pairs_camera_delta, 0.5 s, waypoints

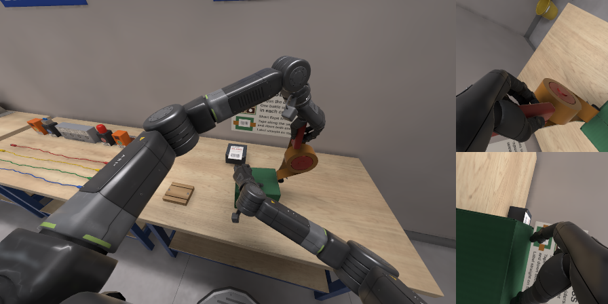R 97 109 663, 56 4 82, -70 -50 50, 96, tips 15 -12 123, 23 98 127, 7 105 125, -10 40 66, -22 39 60. L 239 -49 507, -1 50 87, -96 -24 13, 16, tips 17 -29 124, 20 -62 126, 4 -59 124, -13 -52 119, -19 -25 88. Base. Head 13 40. Camera 654, 0 -76 -64

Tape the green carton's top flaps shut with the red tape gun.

R: position x=+2 y=+5 z=+3 rotation rx=-0.8 ry=+0.4 rz=-0.1 grip=-13 thumb thumb_x=+8 thumb_y=+4 thumb_z=+1 index index_x=+4 index_y=-6 index_z=+1 middle middle_x=+0 middle_y=+0 middle_z=+0 ring ring_x=+0 ring_y=+0 ring_z=+0 little little_x=+0 little_y=+0 little_z=+0 | L: position x=+0 y=-1 z=-1 rotation rx=+0.1 ry=+0.1 rz=-0.1 grip=-15 thumb thumb_x=-2 thumb_y=-39 thumb_z=-19 index index_x=+0 index_y=+29 index_z=-14 middle middle_x=+0 middle_y=+7 middle_z=-2 ring ring_x=+1 ring_y=+3 ring_z=-2 little little_x=+3 little_y=+0 little_z=-1 | base forward=+0 left=+0 turn_left=+0.0 | head pan=-0.1 tilt=+0.0
